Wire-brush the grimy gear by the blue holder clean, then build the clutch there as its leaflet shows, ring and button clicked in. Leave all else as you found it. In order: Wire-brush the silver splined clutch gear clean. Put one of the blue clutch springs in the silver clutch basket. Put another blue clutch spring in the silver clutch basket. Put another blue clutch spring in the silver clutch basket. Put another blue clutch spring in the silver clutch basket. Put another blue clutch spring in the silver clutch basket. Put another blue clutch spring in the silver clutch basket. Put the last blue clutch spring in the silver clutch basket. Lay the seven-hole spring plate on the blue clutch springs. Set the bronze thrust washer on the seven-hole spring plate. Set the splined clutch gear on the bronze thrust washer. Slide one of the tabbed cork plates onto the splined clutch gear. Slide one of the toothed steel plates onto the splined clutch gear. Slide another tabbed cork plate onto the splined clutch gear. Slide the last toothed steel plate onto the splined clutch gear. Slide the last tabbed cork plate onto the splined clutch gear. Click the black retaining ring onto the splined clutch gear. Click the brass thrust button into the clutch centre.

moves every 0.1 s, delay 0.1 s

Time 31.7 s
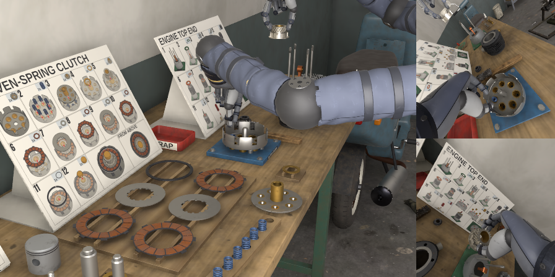C522 R554568641500600500407500537039t515519624i524572625m506573625r490543556l478542551e643560649 L516612558500600500466500406011t515471624i515435626m507456573r490459565l478460558e542573468

L503495467500483500500m499500502
L504499465500482500500l500501501
L504500465501482499500
L504501466500482499500
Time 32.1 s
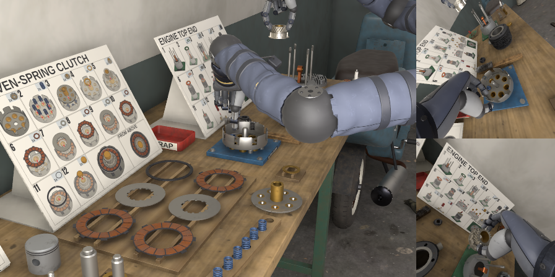C522 R553568641500600500407500537039t515519624i524572625m506573625r490543556l478542551e643560649 L517611543500600500493500400011t515471624i515435626m506456574r490459566l479461559e543573447

L504501466500482500500
L504502466500482500500e512494463
L503503466500483500500
L503503467500483500500
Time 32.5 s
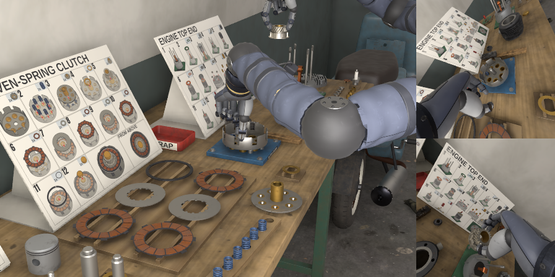C522 R554568641500600500407500537039t515519624i524572625m506573625r490543556l478542551e644560649 L519611528499600500521501402011t515471624i515435626m506456574r490459566l478461560e549571430

L504503467500482499500
L504503467500482499500
L503503467499482500500
L503503466499482500500
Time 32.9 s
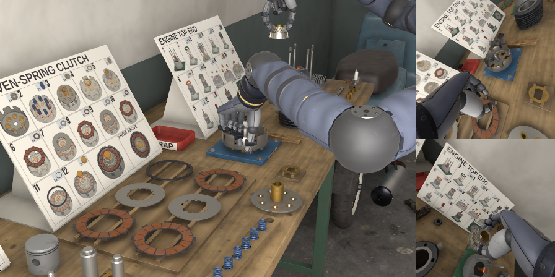C522 R554568641500600500407500537039t515519624i524572625m506573625r490543556l478542551e644560649 L520613513500600500547500412011t515471624i515435626m506456574r490459566l478461560e557570416

L504504466500482500500
L504504466500482500500
L503503465500482500500
L503503464499482500500
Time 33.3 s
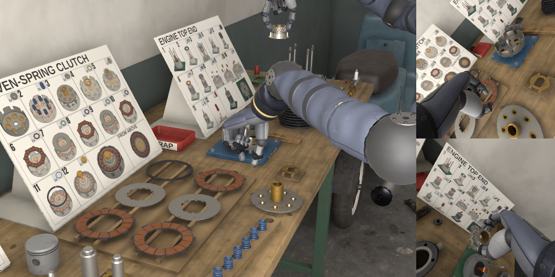C522 R554568641500600500407500537039t515519624i524572625m506573625r490543556l478542551e644560649 L521615498500600501570501429011t515471624i515435626m506456574r490459566l478461560e567568405

L504504463499483500500
L504504463500483500500
L504504461500482500500
L504504459500482500500
